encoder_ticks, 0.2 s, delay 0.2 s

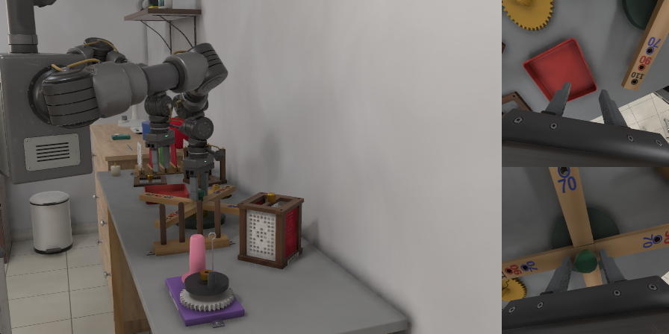R joints 100 -10 -124 76 -57 18 -120, 534 21 87, 0 0 -100, -88 -47 0, 48. L joints 105 32 -119 101 -67 8 96, 530 261 132, 0 0 -100, -88 -48 0, 50. Torso joints 767. Base. Camera -291 -1338 541, 59 78 -23, 80 -60 0
3188,1937,638,2916,1397,2251,685,48,3238,2415,697,3202,1285,2137,3142,50,767,0,0,2048

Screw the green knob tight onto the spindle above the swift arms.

3187,1937,639,2917,1396,2250,690,26,3237,2414,697,3202,1285,2137,3141,50,767,0,0,2048
